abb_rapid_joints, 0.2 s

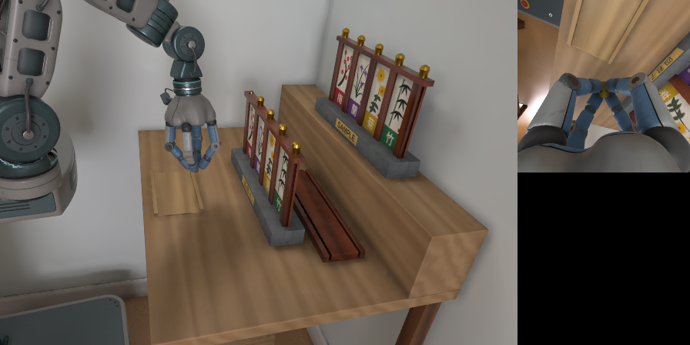R joints 72 -95 10 118 16 51 34, 437 -92 141, 6 -16 -98, 92 -38 12, 13, tips 0 -16 156, 17 0 157, 0 16 157, -15 0 157. Torso joints 584. Base. Camera 250 -878 595, 35 79 -50, 93 -36 9
MoveAbsJ [71.8,-94.6,10.1,118.4,15.9,50.7,33.7], vmax, fine, tool0;
g_MoveTo 12.8;
Set_thumb [0.0,-15.6,156.4];
Set_index [16.7,0.0,156.5];
Set_middle [0.0,16.2,157.2];
Set_ring [-15.4,0.0,156.7];
Set_torso [583.9];
Set_base [0.0,0.0,0.0];

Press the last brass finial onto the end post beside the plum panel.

MoveAbsJ [65.4,-91.7,11.4,111.2,17.0,55.6,27.3], vmax, fine, tool0;
g_MoveTo 0.0;
Set_thumb [0.0,5.2,144.6];
Set_index [-13.3,0.0,136.5];
Set_middle [0.0,-17.1,134.7];
Set_ring [15.1,0.0,134.8];
